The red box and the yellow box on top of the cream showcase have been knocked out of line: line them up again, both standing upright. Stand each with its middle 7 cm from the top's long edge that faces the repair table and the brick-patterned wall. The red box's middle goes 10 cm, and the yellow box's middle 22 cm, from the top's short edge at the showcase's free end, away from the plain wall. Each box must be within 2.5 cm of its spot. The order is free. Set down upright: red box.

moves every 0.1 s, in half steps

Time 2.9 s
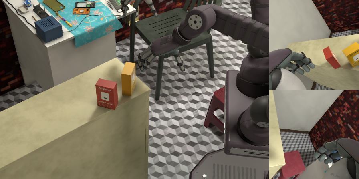C544 R500774649500600500401500515114t515476637i521609641m504609641r487610636l472611618e619719657 L519757546500600500599500485114t515524637i521391641m504391641r487390636l472389618e628721503

R502498500 L502498500t500499500i500501500m500501500r500501500l500501500
L494504513498500500500t500489502i500512500m500512500r500512500l501510503
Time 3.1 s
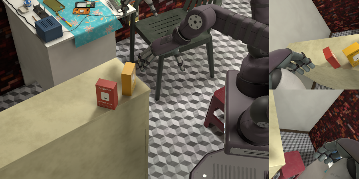C544 R500774649500600500401500515114t515476637i521609641m504609641r487610636l472611618e619719657 L519757546500600500599500485114t515523638i521392641m504391640r487391636l472390619e628721503

L480514534496502502500l501511502
L463526560492502503500t500483501i500512500m500512500r500512500l500515501
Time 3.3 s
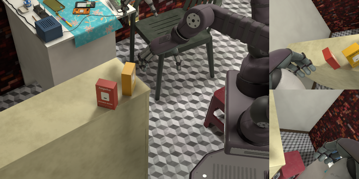C544 R500774649500600500401500515114t515476637i521609641m504609641r487610636l472611618e619719657 L518758548500600499599500485097t515514639i521402641m504402640r487401636l473400621e626721504

L448536580490504503500t500486500i500512500m500512500r500512500l500512500
L440542596486504502500t500489500i500512500m500512500r500512500l500510500
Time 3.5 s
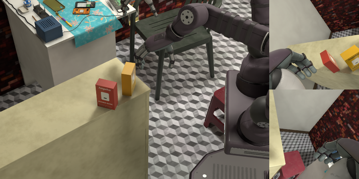C544 R500774649500600500401500515114t515476637i521609641m504609641r487610636l472611618e619719657 L513761555499600495599500484079t515504639i521409641m504409641r487409636l473409621e621719505

L435544603485506504500i500505500m500505500r500505500l500505500
L435546607485506504500t500501500r500504500
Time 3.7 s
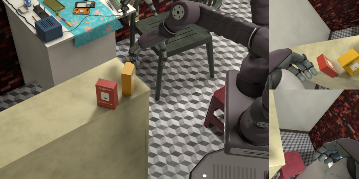C544 R500774649500600500401500515114t515476637i521609641m504609641r487610636l472611618e619719657 L507765563499600491598500482073t515501639i521413641m504413641r488412636l473412621e612718507

L435546605485506504500t500494501i500503500m500501500
L437552603487506505500t500500501i500501500m500501500
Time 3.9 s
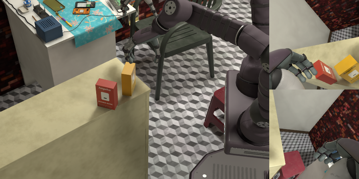C544 R500774649500600500401500515114t515476637i521609641m504609641r487610636l472611618e619719657 L502769571498599487598500481071t515499640i521414641m504413641r488414636l473412621e603718511

L438556601487504505500t500493501i500503500m500502500
L442566598487504505500t500488499i500506499m500504499
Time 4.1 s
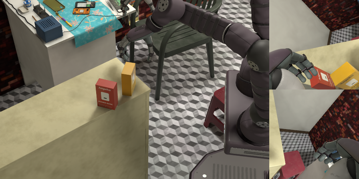C544 R500774649500600500401500515114t515476637i521609641m504609641r487610636l472611618e619719657 L496774579497599483598500480068t515497641i521415641m504414641r488415636l473412621e593719514

L445574590485504504500t501484499i500508499m500505499
L457578571487506505500t500506499i500499500m500501500
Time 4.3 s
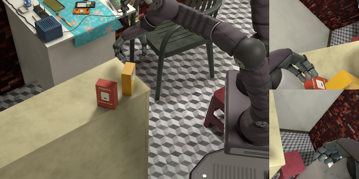C544 R500774650500600500401500515114t515476637i521609641m504609641r487610636l472611618e619719657 L492780586496598479598500479052t516486640i521421640m504417640r488415636l473412621e584721519

L470576549489504505500
L485558526494504503500
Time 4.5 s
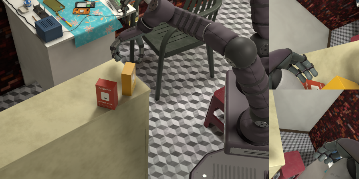C544 R500774650500600500401500515114t515476637i521609641m504609641r487610636l472611618e619719657 L489786590494597476597500477067t515498640i521416640m504416640r488415636l473412621e578723523

L495534511
hold
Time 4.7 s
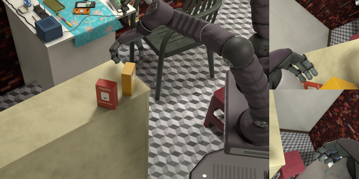C544 R500774650500600500401500515114t515476637i521609641m504609641r487610636l472611618e619719657 L488789591494597475597500477069t515500639i521416640m504416640r488415636l473412621e576724524

L502502500t500501500
hold
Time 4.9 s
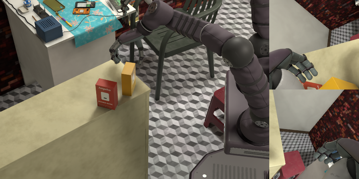C544 R500774650500600500401500515114t515476637i521609641m504609641r487610636l472611618e619719657 L488789591494597475597500476069t515500639i521416640m504416640r488415636l473412621e576724524

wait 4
L504496496
hold
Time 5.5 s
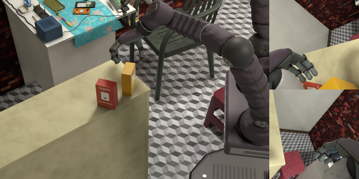C544 R500774650500600500401500515114t515476637i521609641m504609641r487610636l472611618e619719657 L488789591494597475597500476070t515500639i521416640m504416640r488415636l473412621e576724524

hold
hold
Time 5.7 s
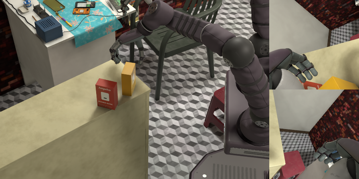C544 R500774650500600500401500515114t515476637i521609641m504609641r487610636l472611618e619719657 L489789591494597475597500476070t515500639i521416640m504416640r488415636l473412621e576724524

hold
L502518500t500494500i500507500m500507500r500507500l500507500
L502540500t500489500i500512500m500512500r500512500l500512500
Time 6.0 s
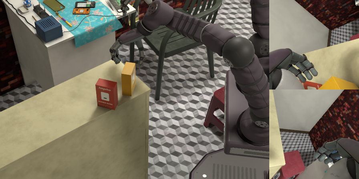C544 R500774650500600500401500515114t515476637i521609641m504609641r487610636l472611618e619719657 L489789591494597475597500476067t515499639i521417641m504417640r488416636l473414621e576724524

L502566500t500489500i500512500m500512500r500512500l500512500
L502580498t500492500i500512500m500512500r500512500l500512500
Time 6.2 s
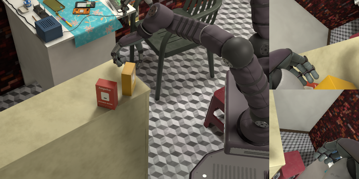C544 R500774650500600500401500515114t515476637i521609641m504609641r487610636l472611618e619719657 L489794591494597475597500476050t515491640i521426641m504426640r488425636l473423621e575724524

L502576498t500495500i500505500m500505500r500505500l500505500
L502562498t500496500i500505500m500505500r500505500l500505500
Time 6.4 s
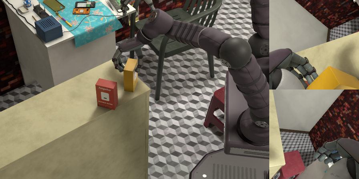C544 R500774650500600500401500515114t515476637i521609641m504609641r487610636l472611618e619719657 L489801591494597475597500476040t515487640i521432641m504432640r488431636l473429621e574725525

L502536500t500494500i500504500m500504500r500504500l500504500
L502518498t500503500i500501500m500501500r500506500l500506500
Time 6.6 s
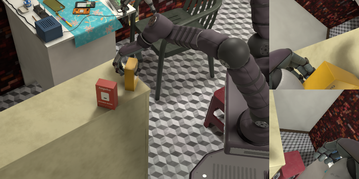C544 R500774650500600500401500515114t515476637i521609641m504609641r487610636l472611618e619719657 L489804591494597475597500476037t515486640i521433641m504433641r488433636l473431621e573725525

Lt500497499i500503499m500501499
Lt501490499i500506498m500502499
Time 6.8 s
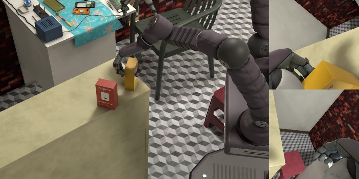C544 R500774650500600500401500515114t515476637i521609641m504609641r487610636l472611618e619719657 L489805591494597475597500476038t515487640i521434641m504434640r488437636l473434621e573725525

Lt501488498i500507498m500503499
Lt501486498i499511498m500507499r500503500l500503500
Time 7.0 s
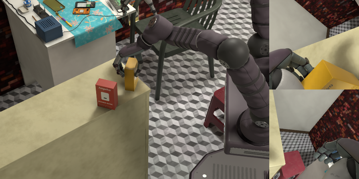C544 R500774650500600500401500515114t515476637i521609641m504609641r487610636l472611618e619719657 L489805591494597475597500476036t515485639i521434640m504434640r488437636l473435621e573725525

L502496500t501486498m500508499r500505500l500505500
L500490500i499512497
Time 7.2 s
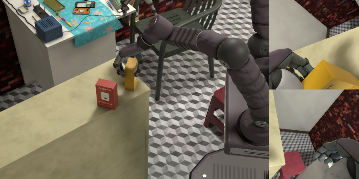C544 R500774650500600500401500515114t515476637i521609641m504609641r487610636l472611618e619719657 L489805591494597475597500476034t515485639i521435641m504435641r488440636l473437621e573725525

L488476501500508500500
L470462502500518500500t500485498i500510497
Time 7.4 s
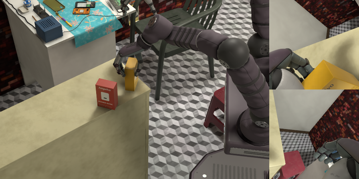C544 R500774650500600500401500515114t515476637i521609641m504609641r487610636l472611618e619719657 L488804591494597475597500476034t515485640i521436641m504436641r488442636l473440621e573725525

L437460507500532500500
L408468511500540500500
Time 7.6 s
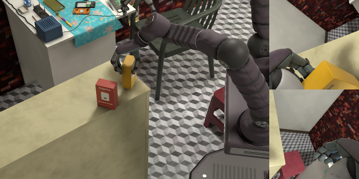C544 R500774650500600500401500515114t515476637i521609641m504609641r487610636l472611618e619719657 L484801591492597476595500469034t515485640i521436641m504436641r488442636l473440621e572726525

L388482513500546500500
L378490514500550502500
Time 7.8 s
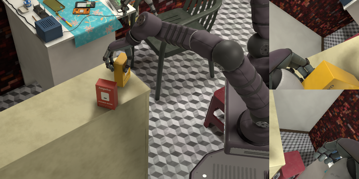C544 R500774650500600500401500515114t515476637i521609641m504609641r487610636l472611618e619719657 L476799592490597476590499457034t515485640i521436641m504436641r488442636l473440621e567729525

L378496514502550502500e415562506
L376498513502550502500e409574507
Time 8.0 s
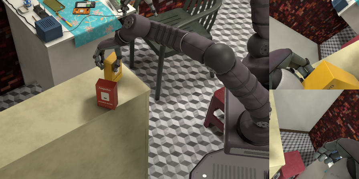C544 R500774650500600500401500515114t515476637i521609641m504609641r487610636l472611618e619719657 L465799594486597478584499445034t515485640i521436641m504436641r488442636l473440621e561733526

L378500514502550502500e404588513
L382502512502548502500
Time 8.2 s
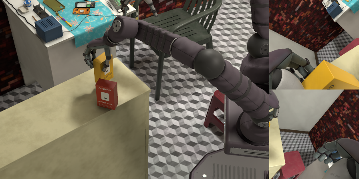C544 R500774650500600500401500515114t515476637i521609641m504609641r487610636l472611618e619719657 L455799595483597480575500434034t515485640i521436641m504436641r488442636l473440621e553739527

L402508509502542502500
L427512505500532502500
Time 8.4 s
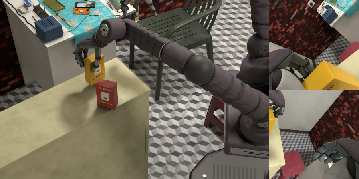C544 R500774650500600500401500515114t515476637i521609641m504609641r487610636l472611618e619720657 L446800596481597483566500425034t515485640i521436641m504436641r488442636l473440621e546747529

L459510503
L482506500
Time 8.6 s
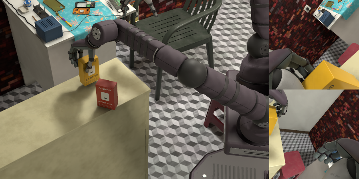C544 R500774649500600500401500515114t515476637i521609641m504609641r487610636l472611618e619720657 L441801597480597484561500421034t515485640i521436641m504436641r488442636l473440621e543752531

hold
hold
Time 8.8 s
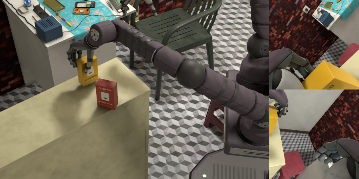C544 R500774649500600500401500515114t515476637i521609641m504609641r487610636l472611618e619720657 L440801597479596484560500420034t515485640i521436641m504436641r488442636l473440621e542752531

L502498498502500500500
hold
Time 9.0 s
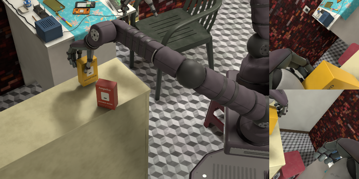C544 R500774649500600500401500515114t515476637i521609641m504609641r487610636l472611618e619720657 L440801597479597484560500420034t515485640i521436641m504436641r488442636l473440621e542752531

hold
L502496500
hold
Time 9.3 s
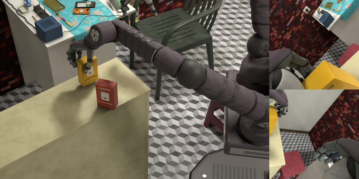C544 R500774650500600500401500515114t515476637i521609641m504609641r487610636l472611618e619720657 L440801597479597485560500420034t515485640i521436641m504436641r488442636l473440621e542752530

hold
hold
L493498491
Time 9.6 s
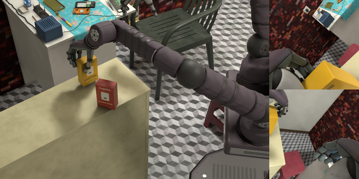C544 R500774650500600500401500515114t515476637i521609641m504609641r487610636l472611618e619720657 L440801597479597485560500420034t515485640i521436641m504436641r488442636l473440621e542752531

L482500482502500500500
L471506474502502498500
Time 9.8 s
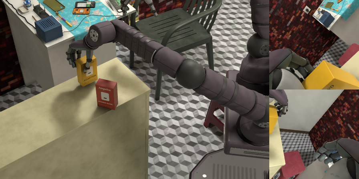C544 R500774650500600500401500515114t515476637i521609641m504609641r487610636l472611618e619720657 L439801596479597485560501420034t515485640i521436641m504436641r488442636l473440621e542753531

L467514472504502498500
L474518479
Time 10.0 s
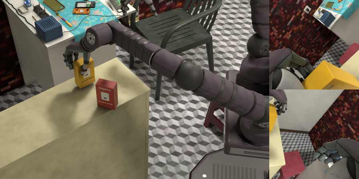C544 R500774650500600500401500515114t515476637i521609641m504609641r487610636l472611618e619720657 L436802594480597486559501420034t515485640i521436641m504436641r488442636l473440621e540756531

L486518486
L495512493
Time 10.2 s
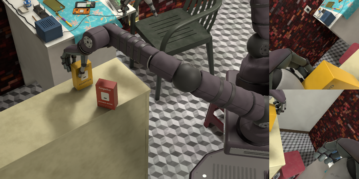C544 R500774649500600500401500515114t515476637i521609641m504609641r487610636l472611618e619720657 L434804592480597487559502419034t515485640i521436641m504436641r488442636l473440621e539757531

hold
hold
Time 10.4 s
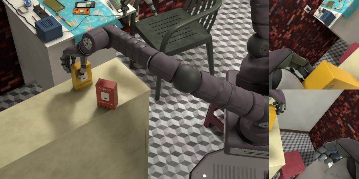C544 R500774649500600500401500515114t515476637i521609641m504609641r487610636l472611618e619720657 L434805592480597487559502419034t515485640i521436641m504436641r488442636l473440621e539757531

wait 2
L502500498t501488498i499507498m500505498
Lt500496499i500503499m500502499
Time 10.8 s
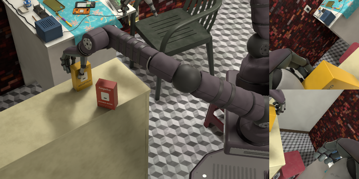C544 R500774650500600500401500515114t515476637i521609641m504609641r487610636l472611618e619720657 L434805592480597487559502419035t515486640i521436641m504436641r488442636l473440621e539757531

Lt500501500i500499500m500499500r500499500l500499500
L502498498t500503500i500497500m500497500r500496500l500496500
Lt500505500i500495500m500495500r500494500l500494500
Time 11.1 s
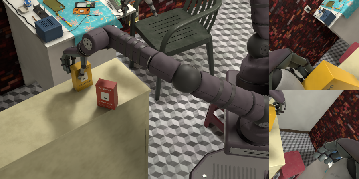C544 R500774650500600500401500515114t515476637i521609641m504609641r487610636l472611618e619719657 L434805592479597487559502419038t515488640i521434641m504434641r488441636l473438621e539757531

Lt500506500i500491500m500491500r500489500l500487500
Lt500501500i500494500m500494500r500489500l500490500
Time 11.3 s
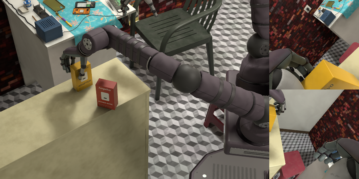C544 R500774650500600500401500515114t515476637i521609641m504609641r487610636l472611618e619720657 L434805592480597487559502419046t515491640i521430641m504430641r488435636l473433621e539757531

Lr500491500l500491500
L502494500t500504500i500493500m500493500r500488500l500489500
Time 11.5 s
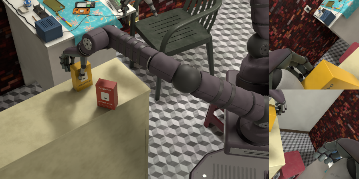C544 R500774649500600500401500515114t515476637i521609641m504609641r487610636l472611618e619720657 L434805592480597487559502419049t515491640i521427641m504427641r488428636l473426621e539757531

L502470500t500510500i500489500m500489500r500487500l500487500
L504442498500502500500
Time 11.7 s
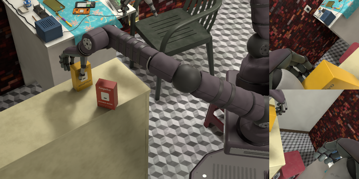C544 R500774649500600500401500515114t515476637i521609641m504609641r487610636l472611618e619720657 L434804592480597487559502419060t515495640i521421641m504420641r488420636l473417621e539757531

L506414497500508500500
L511402493500516500500
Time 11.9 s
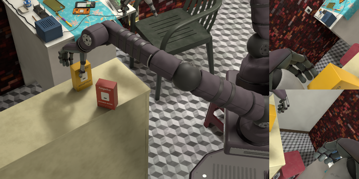C544 R500774650500600500401500515114t515476637i521609641m504609641r487610636l472611618e619720657 L434798592479597487558502419069t515500640i521416641m504416641r488416636l473413621e539757532

L524412483500530500500
L540432470498538500500
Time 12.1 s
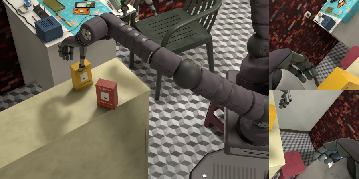C544 R500774650500600500401500515114t515476637i521609641m504609641r487610636l472611618e619719657 L435790592479597488553502415069t515500640i521416641m504416641r487415636l473413621e540756534

L555456458498546500500
L564474451498548500500
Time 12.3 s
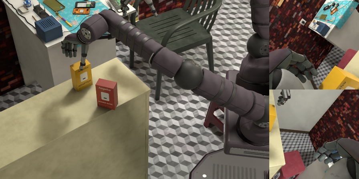C544 R500774650500600500401500515114t515476637i521609641m504609641r487610636l472611618e619720657 L438786589477597490542501409069t515500640i521416641m504416641r488415636l473413621e541754531

L569488448500548500500e519486410
L569498446500548500500e519492410
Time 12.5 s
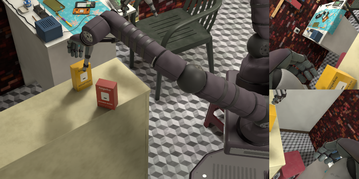C544 R500774649500600500401500515114t515476637i521609641m504609641r487610636l472611618e619719657 L444785585476597493530501404069t515500640i521416641m504416641r488415636l473413621e543753524

L569504446500548500500e520496414
L571506446500548500500e521500424
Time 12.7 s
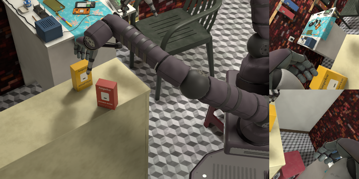C544 R500774649500600500401500515114t515476637i521609641m504609641r487610636l472611618e619719657 L449785581475597496517501401069t515500640i521416641m504416641r488415636l473413621e544752516

L571506448500548500500e520502430
L571508448500548500500
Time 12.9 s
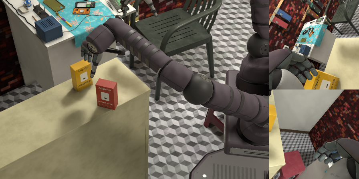C544 R500774649500600500401500515114t515476637i521609641m504609641r487610636l472611618e619719657 L454786577474597500503501400069t515500640i521416641m504416641r488415636l473413621e547752510

L569506448500548500500
L566508449500546500500
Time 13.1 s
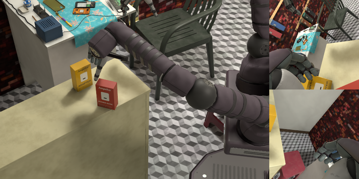C544 R500774649500600500401500515114t515476637i521609641m504609641r487610636l472611618e619719657 L460786573474596503490501401069t515500640i521416641m504416641r488415636l473413621e548752505

L560506455498540500500
L549506463498534500500
